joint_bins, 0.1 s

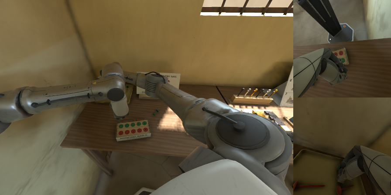R joints 66 29 -54 51 75 -46 -3, 871 -149 840, 2 13 -99, 86 51 9, 0, tips 18 41 122, 19 60 124, 7 47 80, -11 44 71. L joints 88 17 -75 108 88 -89 -77, 511 -127 942, 60 -5 -80, 79 -7 60, 2, tips 16 -38 134, 27 -55 136, 6 -56 135, -12 -47 60. Torso joints 683. Base. Head -34 43. Camera 126 -48 1387, 60 -41 -69, -57 -82 0

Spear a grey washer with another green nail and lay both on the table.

128 128 128 128 128 128 128 0 128 129 128 128 128 128 128 128 128 128 128 128 130 127 120 139 110 126 143 0 128 128 128 128 128 128 128 128 128 128 128 128 128 128 128 128 128 128
